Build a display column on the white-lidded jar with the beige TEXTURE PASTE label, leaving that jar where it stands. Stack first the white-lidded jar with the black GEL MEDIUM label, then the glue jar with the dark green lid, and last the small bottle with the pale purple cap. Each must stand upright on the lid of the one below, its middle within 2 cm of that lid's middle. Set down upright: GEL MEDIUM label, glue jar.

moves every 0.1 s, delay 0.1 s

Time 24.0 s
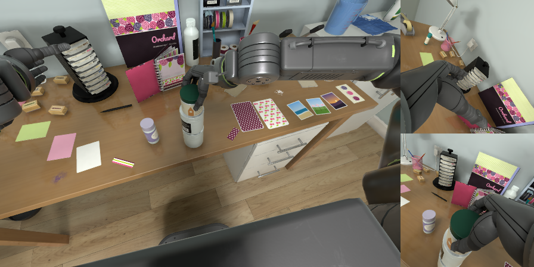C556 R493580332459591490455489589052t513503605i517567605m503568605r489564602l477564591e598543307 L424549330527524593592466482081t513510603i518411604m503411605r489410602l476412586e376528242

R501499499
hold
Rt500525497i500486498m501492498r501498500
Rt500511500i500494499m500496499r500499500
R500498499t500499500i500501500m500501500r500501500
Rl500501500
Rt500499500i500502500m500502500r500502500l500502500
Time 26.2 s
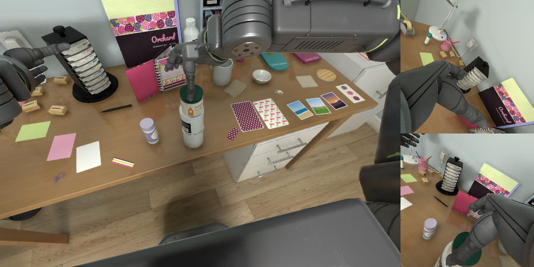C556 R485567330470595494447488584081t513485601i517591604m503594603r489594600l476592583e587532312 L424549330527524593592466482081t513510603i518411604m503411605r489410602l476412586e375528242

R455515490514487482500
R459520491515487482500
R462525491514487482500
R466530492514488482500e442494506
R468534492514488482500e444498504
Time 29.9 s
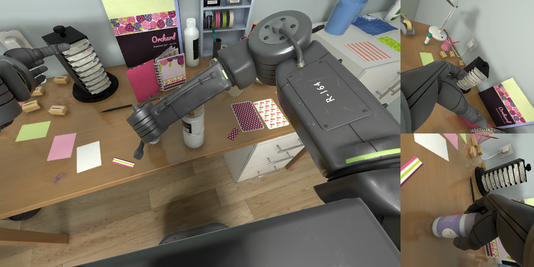C556 R458617332520592535415498553043t513513604i517570606m503568605r489570603l477570592e535543321 L425549330527524593592466482081t513510603i518411604m503411605r489410602l476412586e376528242

Rt500498500i500495500m500499500r500494500l500497500
Rt501506499i500497499m500499499r500496500l500499500
Rt501515496i500495498m500499498
Rt502521494i500493498m500497498
R501498499t501519495i500491498m500496498
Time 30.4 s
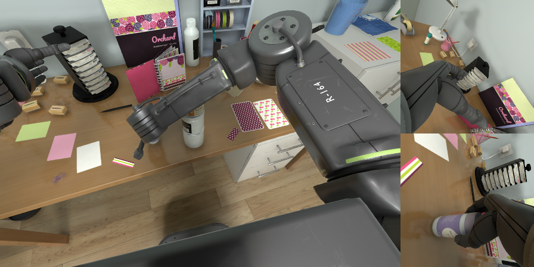C556 R458617332520592535415498553034t513517604i518565605m503563605r489560603l477562592e535543321 L425549330527524593592466482081t513510603i518411604m503411605r489410602l476412586e376528242

R501491499i499487498m501493499r500498500l500498500
R501482499m501492499
R503470499t501516496
R505459499e510473498
R508447499500499500500e517465497
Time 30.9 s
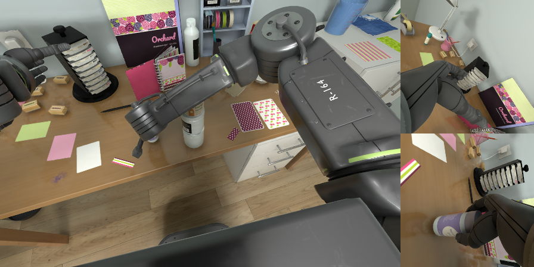C556 R458613332520592535415498553032t513519604i517565605m503563605r489558603l477560592e536541321 L425549330527524593592466482081t513510603i518411604m503411605r489410602l476412586e376528242

R510438499500498500500e521461495
R512432499e523457492
R513429499500498500500e525458490
R514428499500497500500e526459488
R515428498500497500500e528462487
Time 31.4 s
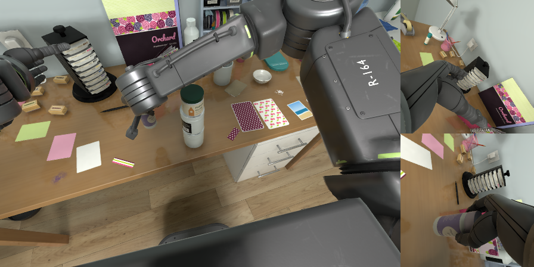C556 R461591332519592535414498552032t513519604i517565605m503562605r489557603l477560592e544527319 L425549330527524593592466481081t513510603i518411604m503411605r489410602l476412586e376528242

R518428498500497500500e530465486
R522429498500497500500e533469485
R528431498500497500500e537473484
R534435498500497500500e541477483
R543441498500497500500e548483483
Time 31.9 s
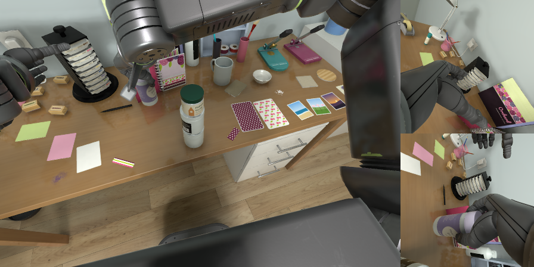C556 R468565332517592536412498548032t513519604i517565605m503562605r489557603l477560592e555513314 L424549330527524593592466481081t513510603i518411604m503411605r489410602l476412586e376528242

R550450498500497500500e553490482
R555467498e555499484
R555485498500498500500e554507485
R546504498
R535517498
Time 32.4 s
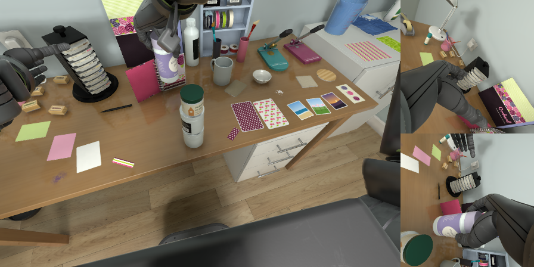C556 R485548331516592537411497545032t513519604i517565605m503562605r489557603l477560592e574510308 L424549330527524593592466481081t513510603i518411604m503411605r489410602l476412586e376528242

R523523499500499499500
R514522499
R508515499
hold
hold
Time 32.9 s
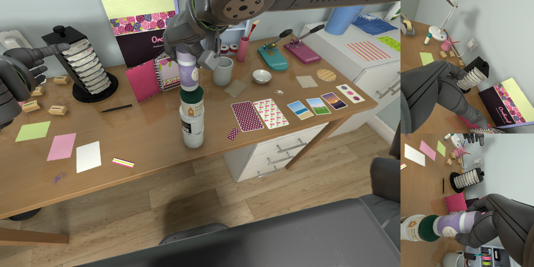C556 R494555331515592537410498543032t513519604i517565605m503562605r489557603l477560592e584515306 L424549330527524593592466482081t513510603i518411604m503411605r489410602l476412586e376528242

hold
hold
hold
R501501498t500517496i500489498
R501503498
R502505497
